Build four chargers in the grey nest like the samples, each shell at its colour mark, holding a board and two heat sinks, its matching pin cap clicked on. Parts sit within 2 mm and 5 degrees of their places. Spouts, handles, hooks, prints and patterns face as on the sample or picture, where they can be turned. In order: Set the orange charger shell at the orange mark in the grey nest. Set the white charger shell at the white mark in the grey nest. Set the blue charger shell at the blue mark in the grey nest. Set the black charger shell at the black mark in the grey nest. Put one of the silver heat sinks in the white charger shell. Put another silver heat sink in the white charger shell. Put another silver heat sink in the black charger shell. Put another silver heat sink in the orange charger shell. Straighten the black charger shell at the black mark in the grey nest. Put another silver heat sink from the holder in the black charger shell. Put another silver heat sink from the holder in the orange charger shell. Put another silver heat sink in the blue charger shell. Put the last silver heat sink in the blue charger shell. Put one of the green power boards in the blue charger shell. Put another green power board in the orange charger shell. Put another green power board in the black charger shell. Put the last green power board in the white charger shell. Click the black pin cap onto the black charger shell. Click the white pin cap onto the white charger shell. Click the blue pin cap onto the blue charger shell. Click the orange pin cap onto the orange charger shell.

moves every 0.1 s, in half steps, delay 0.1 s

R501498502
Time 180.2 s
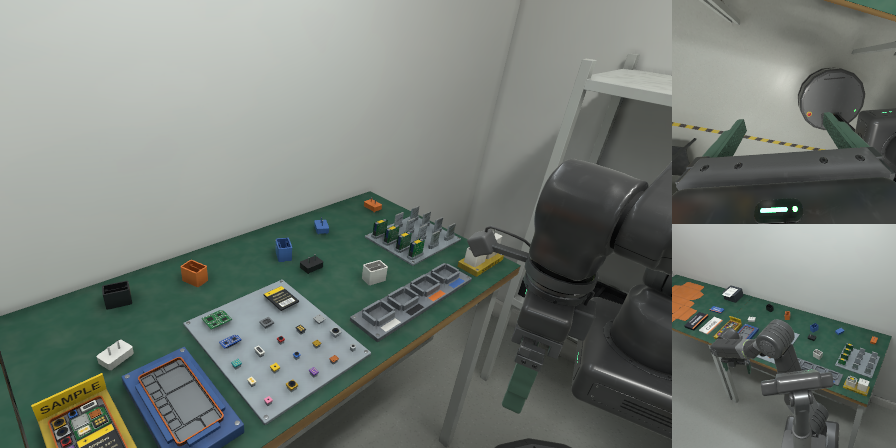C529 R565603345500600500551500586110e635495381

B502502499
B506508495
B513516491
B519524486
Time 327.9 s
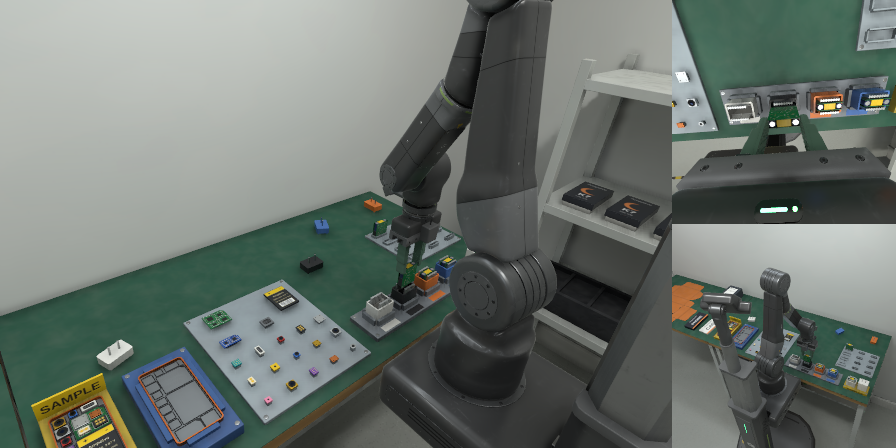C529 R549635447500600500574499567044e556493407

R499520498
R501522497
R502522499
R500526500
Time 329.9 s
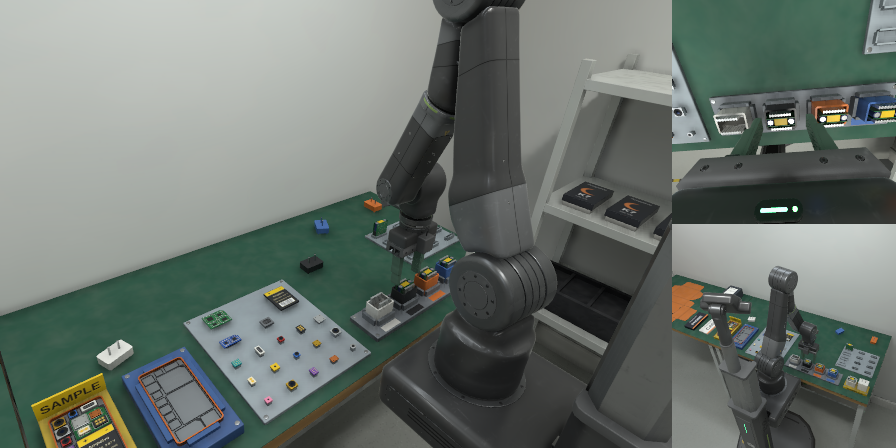C529 R549642451500600500574500567061e549497418

R493488597
R490498605
R490502605
R492502604
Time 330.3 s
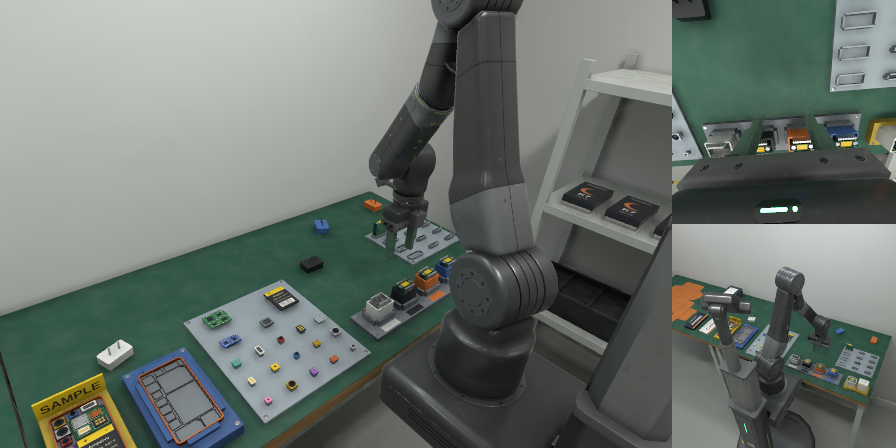C529 R547639472500600500574500567061e551499425

R492504604
R492504604501502502500
R491504602
R491504602
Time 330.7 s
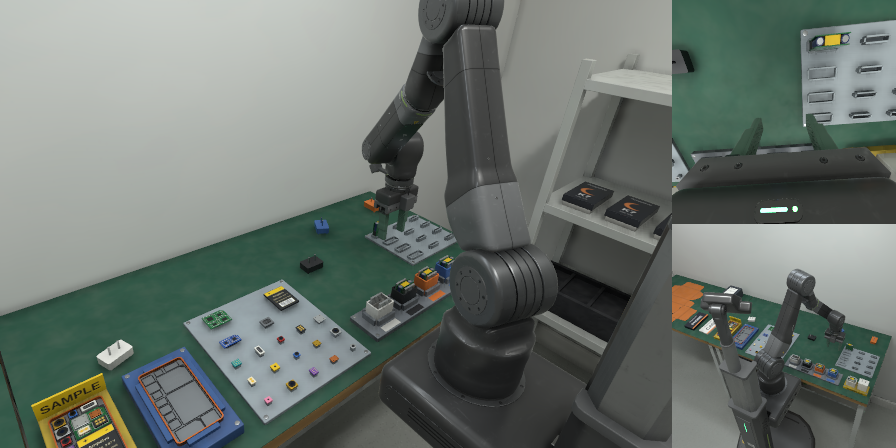C529 R545640495500600500575501566061e550506438

R493506601502500499500
R494510594
R492514581
R496516555
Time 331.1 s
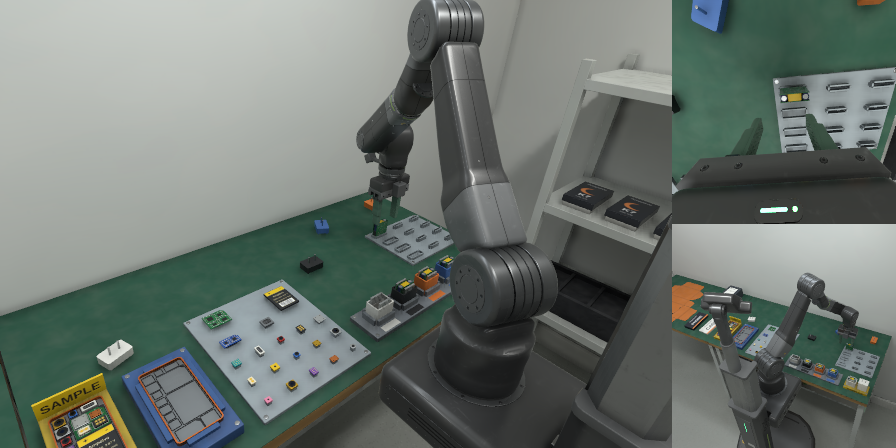C529 R544643517500600500575500566061e548516451

R499514529
R500508509
hold
hold
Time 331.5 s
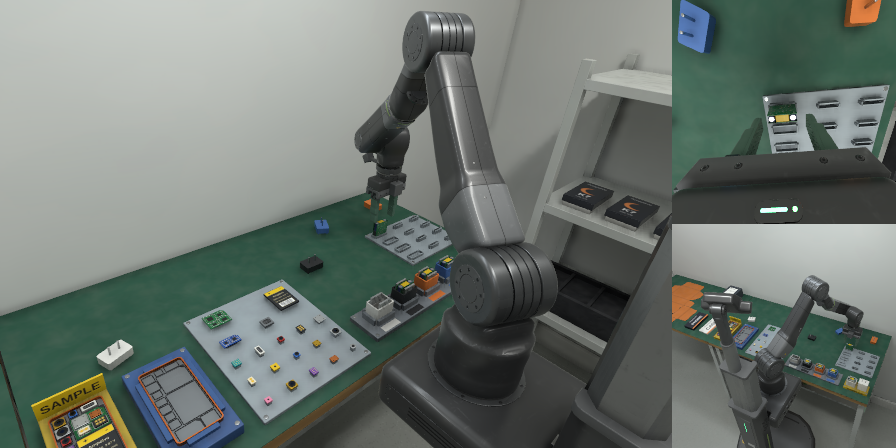C529 R543645523500600500575500566061e547521457

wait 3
R498498496
R498496496
hold
hold
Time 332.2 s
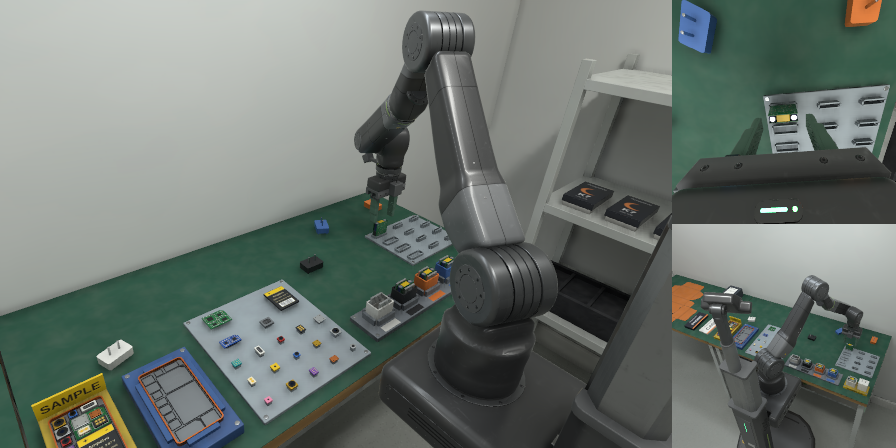C529 R543645523500600500575500566061e547521457

hold
R500504496
R498512496
R498514496
R499512498500500500460
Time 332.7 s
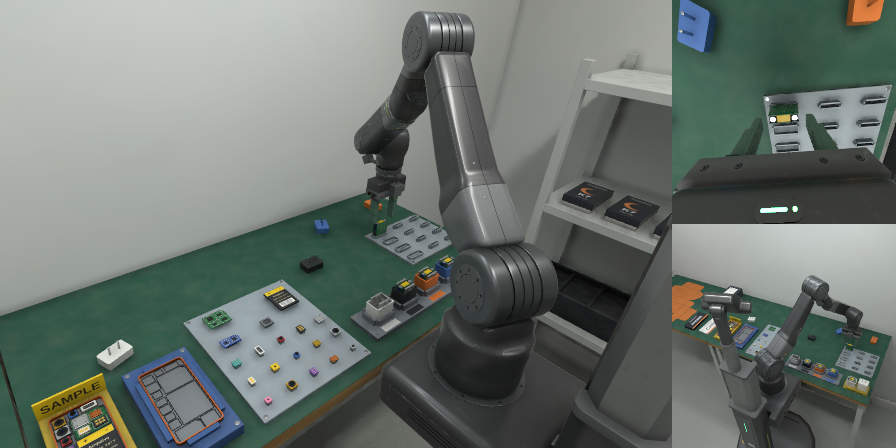C529 R543647522500600500575500566061e547521458

R499510498500500500460
R499506498500500500460
R501502497500500500460
R501500497500500500490
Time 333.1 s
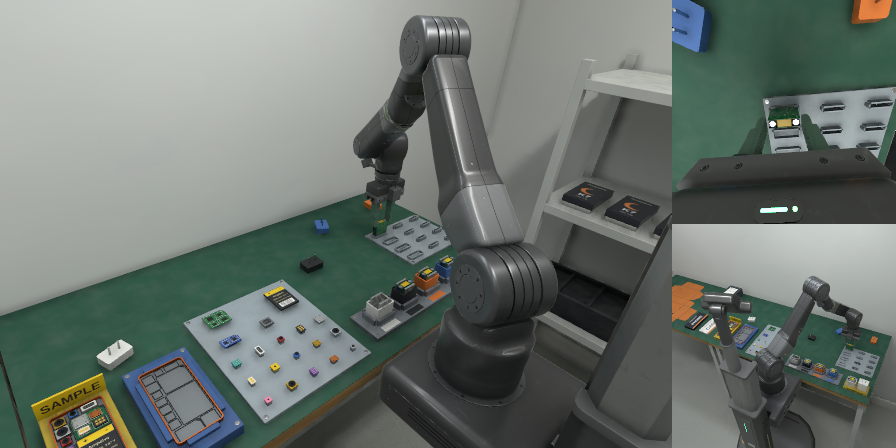C529 R543649522500600500575500566044e546523459

R501500497500500500490
R501500497500500500490
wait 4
R499486498
R499472494
R498456472
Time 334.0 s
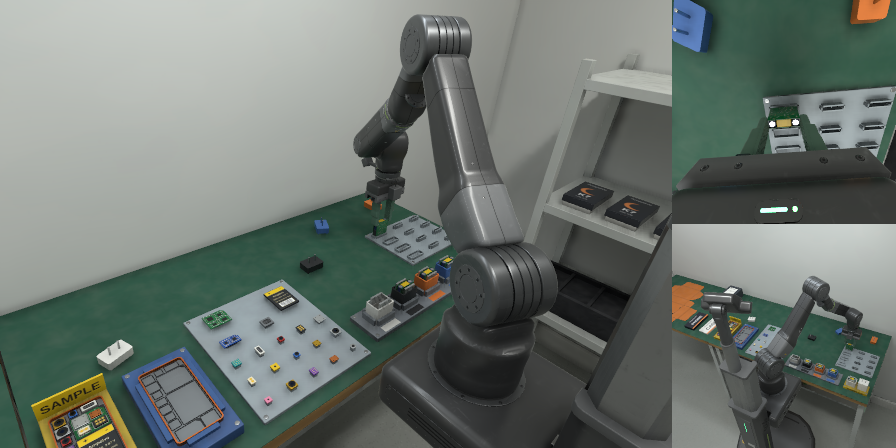C529 R543647522500600500575500566044e547522459

R494450445
R491456418
R490468401
R488478392
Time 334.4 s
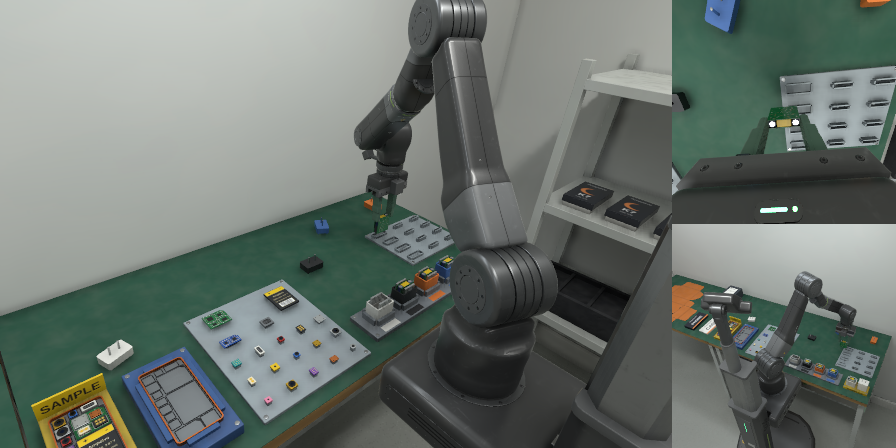C529 R542638509500600500575500566044e548513448

R490484392
R490488392
R490488392
R490488392
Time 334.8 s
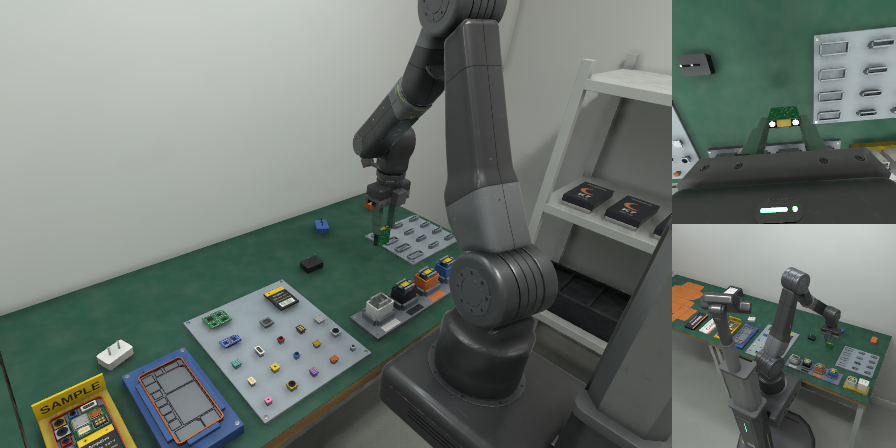C529 R539635486500600500575500566044e548503433

R489486390
R489486390
R490488392
R490490392
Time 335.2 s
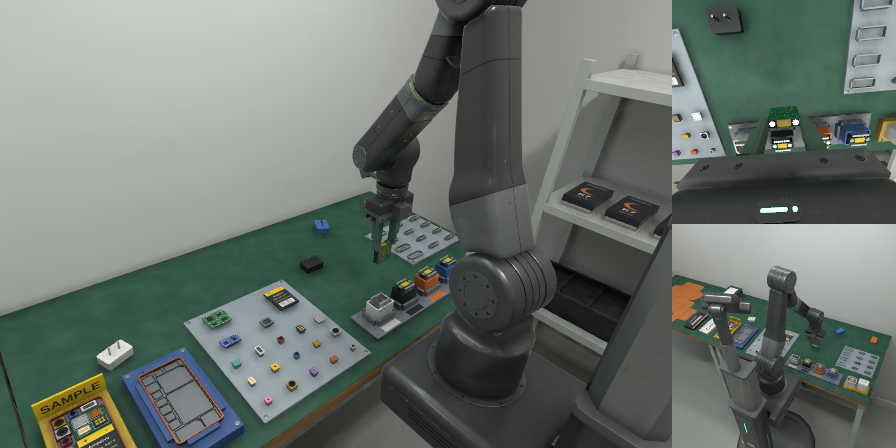C529 R537633462500600500575500566044e550496416

R489490394
R490494401
R491500411
R493508439
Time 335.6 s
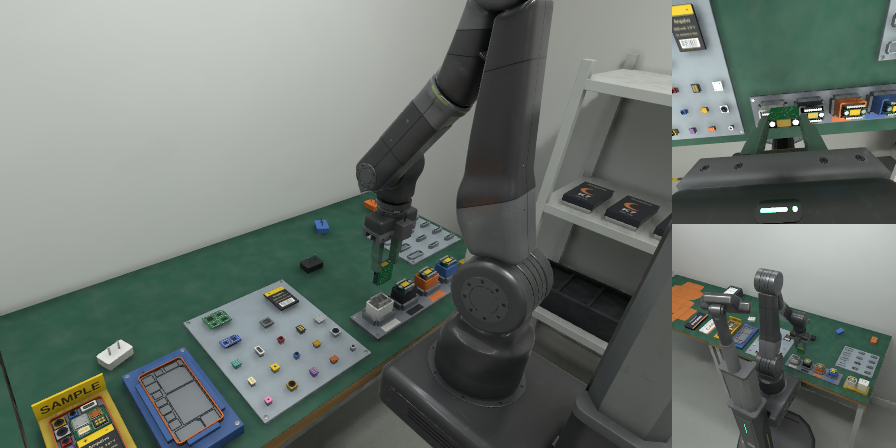C529 R535631440500600501575500566044e554492401

R495512467
R498510487
R498504496
hold
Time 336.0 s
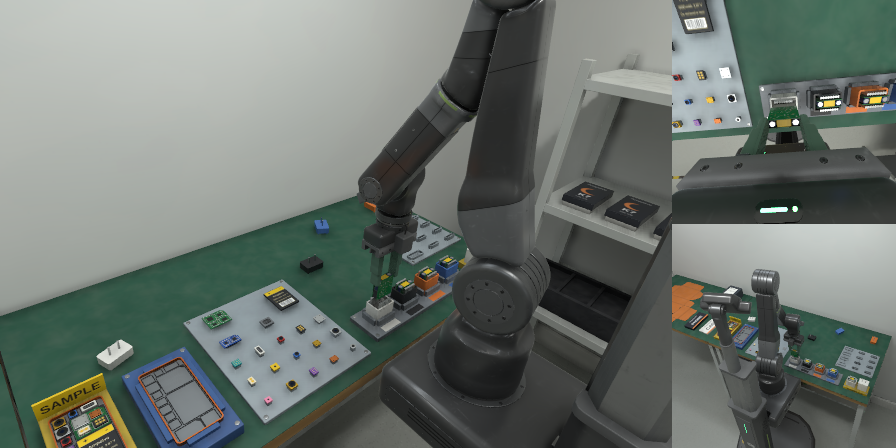C529 R534633433500600500575500566044e554492397

hold
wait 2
R501500502
hold
hold
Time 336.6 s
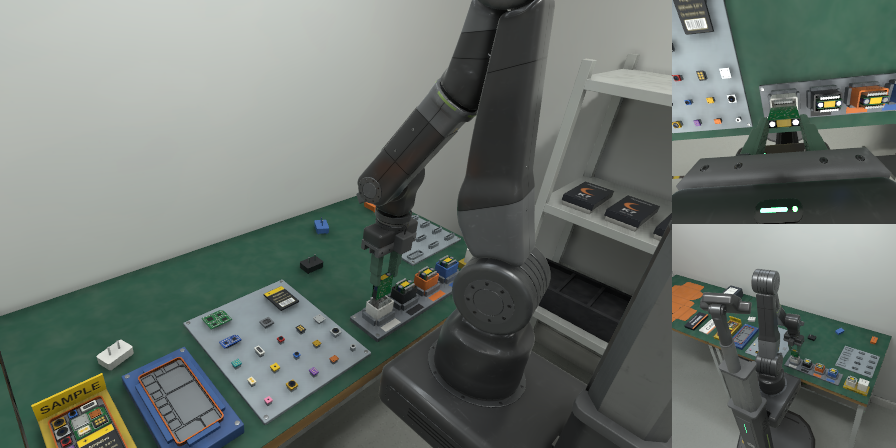C529 R534634433500600500575500566044e554492398

hold
R502502499
R502506499
R500512500
R500516500
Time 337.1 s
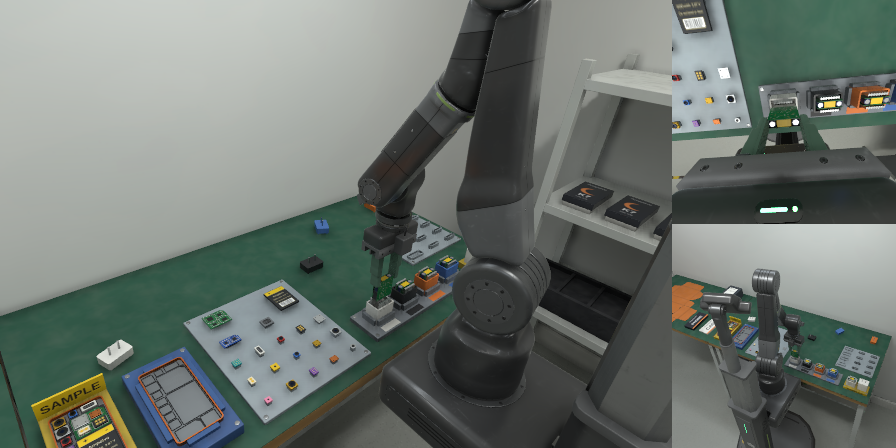C529 R534635433500600500575500566044e553492398

R500520500
R500520500
R502520499
R502522499
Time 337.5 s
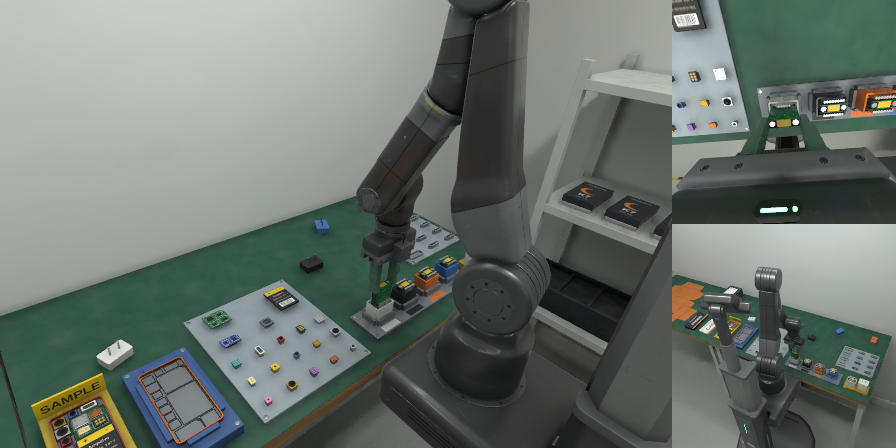C529 R534639433500600500575500566044e548494402

R500528500
R500532500
R500528500
R502520499
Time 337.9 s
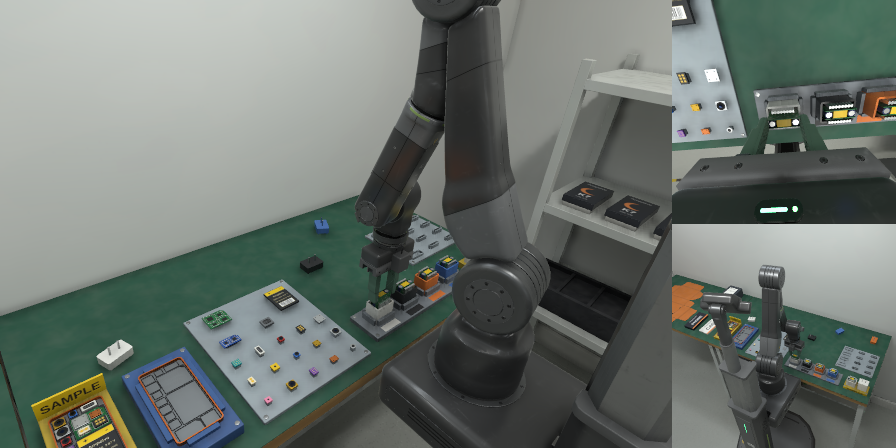C529 R534645433500600500575500566044e540497408

R502510499
hold
hold
hold
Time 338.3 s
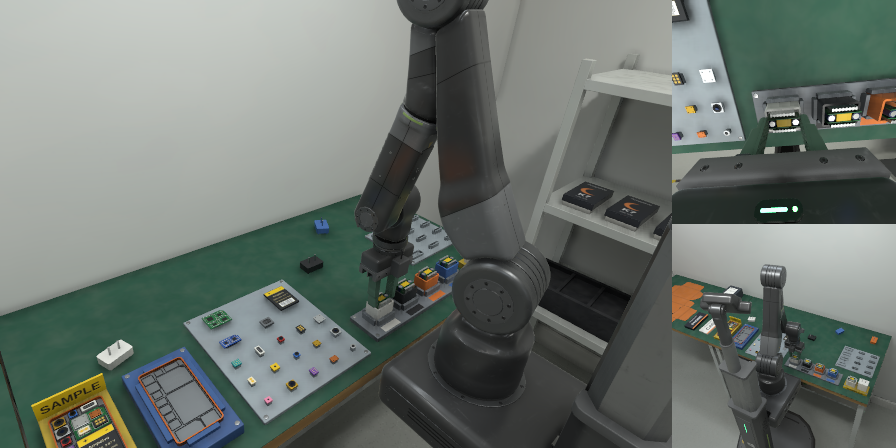C529 R534647433500600500575500566044e536499411

hold
hold
hold
hold
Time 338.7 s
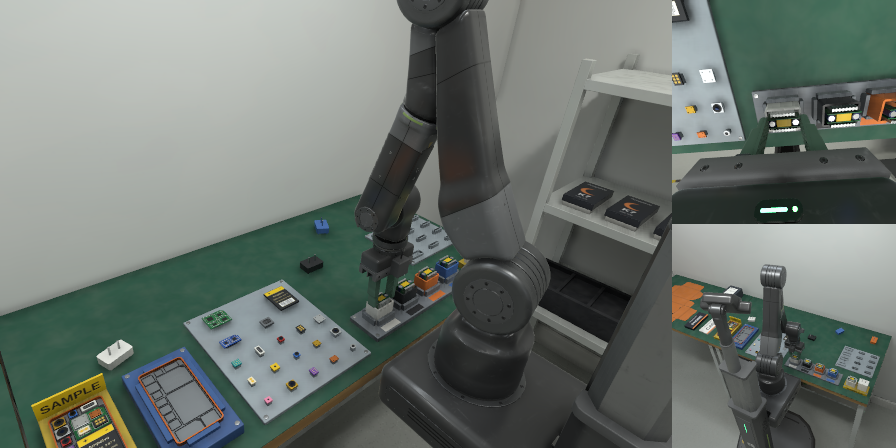C529 R534647433500600500575500566044e536499411

hold
R499500498500500500512
hold
hold
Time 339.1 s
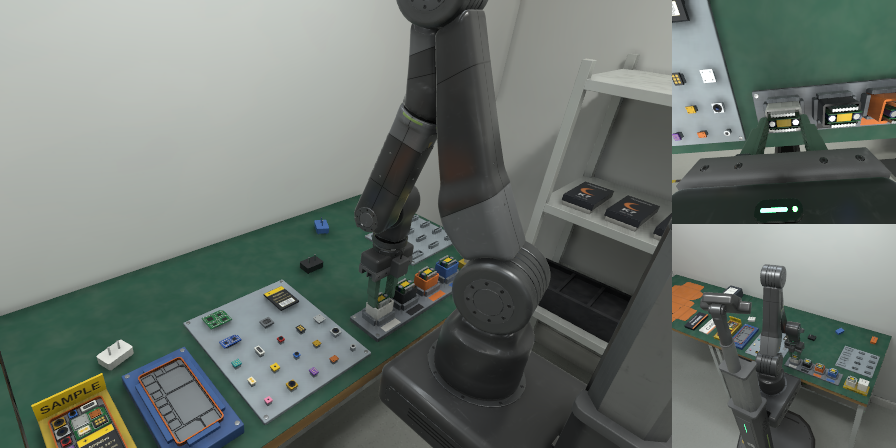C529 R534647433500600500575500566044e536499411

hold
R502496499
R502486499
R498474505500500500512
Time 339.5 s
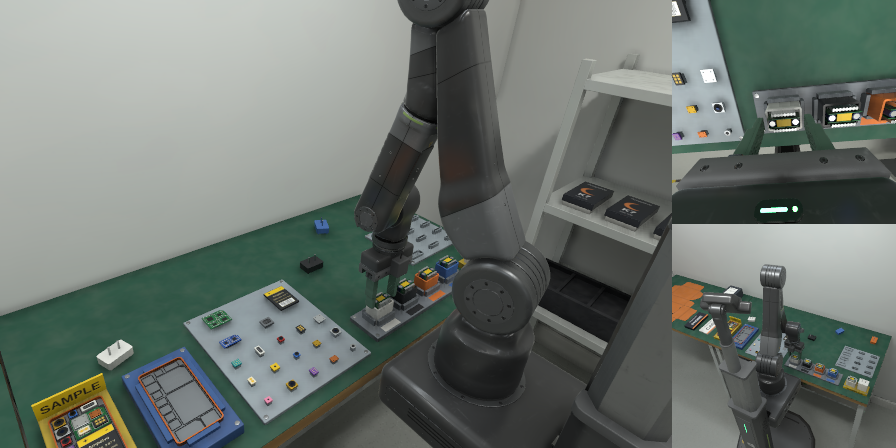C529 R534647433500600500575500566056e536499411

R484468521
R467468538
R451480559
R442494572
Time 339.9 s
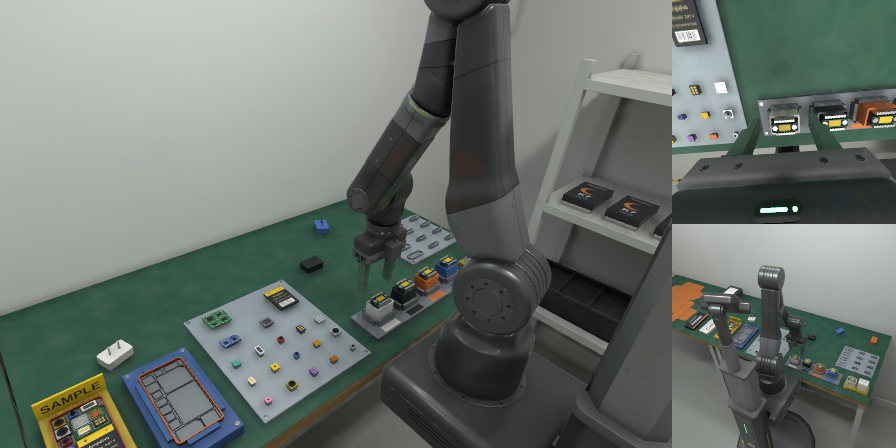C529 R529640439500600500575500566068e543496407

R437504577500502500500
R436508575
R436508575
R437510577
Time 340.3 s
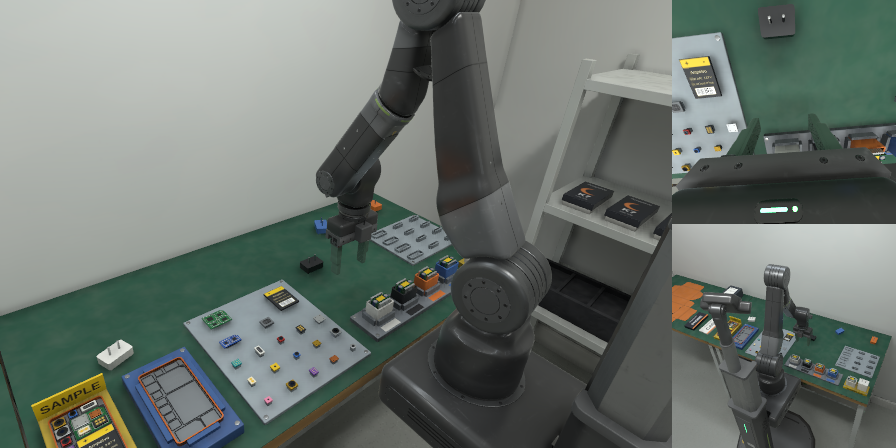C529 R515641456500600499576500565068e536500416

R437512577
R440512573
R445516566503502501500
R455518555
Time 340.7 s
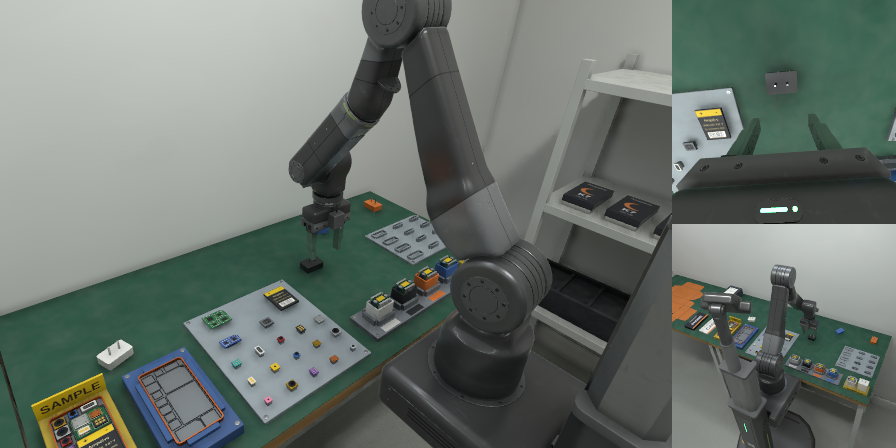C529 R501644472500600500576500565068e527508426

R472518534
R485514516
R495508504
hold
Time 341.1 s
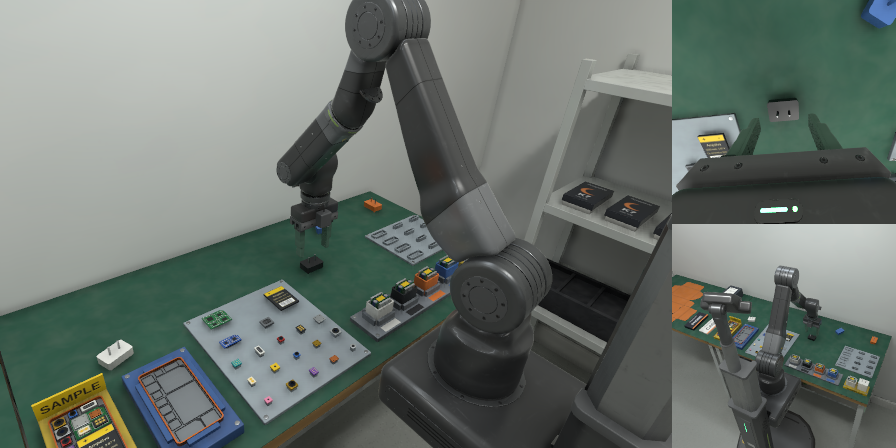C529 R496648479500600500576500565068e522513431

hold
hold
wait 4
R501506497
R501518497
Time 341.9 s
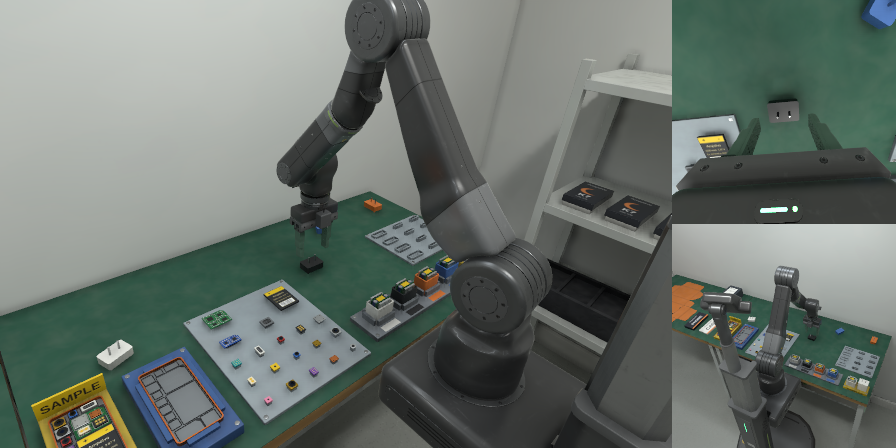C529 R496648479500600501576500565068e522514432

R502532499
R500540500
R501534497
R501524497500500500460
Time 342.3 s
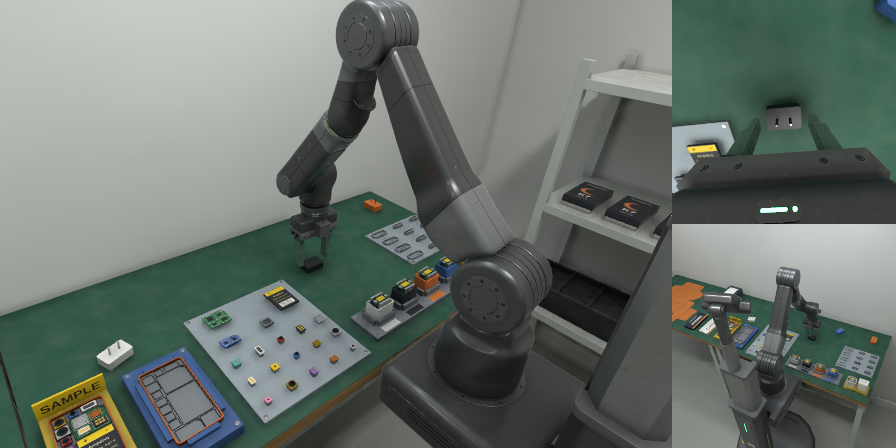C529 R496656479500600500576500565068e518517435

R502514499500500500460
R500508500500500500460
hold
R502500499500500500460
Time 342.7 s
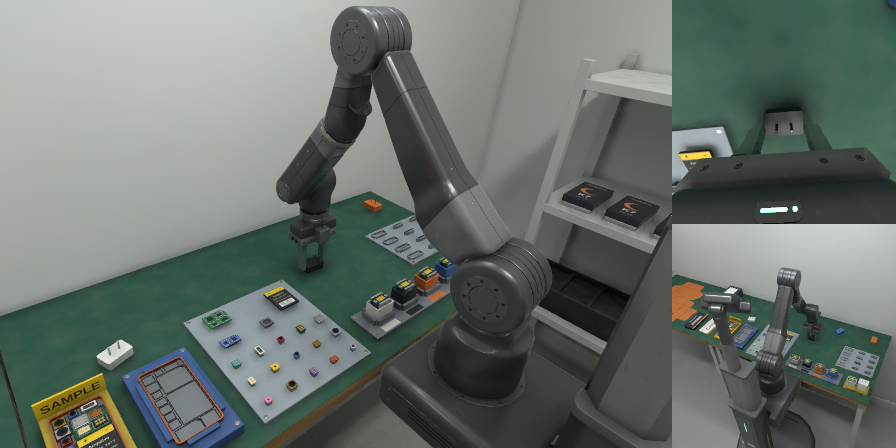C529 R496658479500600500576500565051e516520436

R502500499500500500490
R502500499500500500490
R502500499500500500490
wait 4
R502488499
R505472496
R519452489498500501500
R538438477
